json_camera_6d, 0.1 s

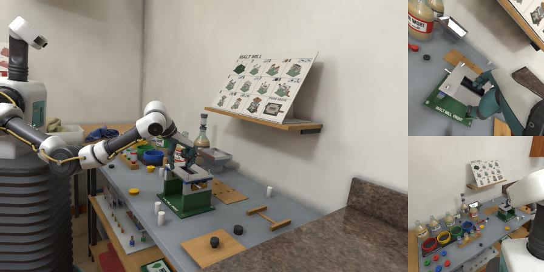R -86 105 937, -5 97 24, 83 -10 56, 50, tips 15 14 124, 24 79 126, 7 79 125, -10 41 59, -22 40 53. Base. Camera 471, 8 -97 -22
{"arm": {"position": [-0.086, 0.105, 0.937], "rotation": [-0.563, -0.228, 0.794, 0.825, -0.099, 0.556], "gripper": 0.050, "thumb": [0.015, 0.014, 0.124], "index": [0.024, 0.079, 0.126], "middle": [0.007, 0.079, 0.125], "ring": [-0.010, 0.041, 0.059], "little": [-0.022, 0.040, 0.053]}, "base": [0.000, 0.000, 0.000]}

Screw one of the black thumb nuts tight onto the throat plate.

{"arm": {"position": [-0.072, 0.067, 0.952], "rotation": [-0.653, -0.165, 0.739, 0.751, -0.263, 0.605], "gripper": 0.050, "thumb": [0.015, 0.014, 0.124], "index": [0.024, 0.080, 0.126], "middle": [0.007, 0.079, 0.125], "ring": [-0.010, 0.041, 0.064], "little": [-0.021, 0.039, 0.058]}, "base": [0.000, 0.000, 0.000]}
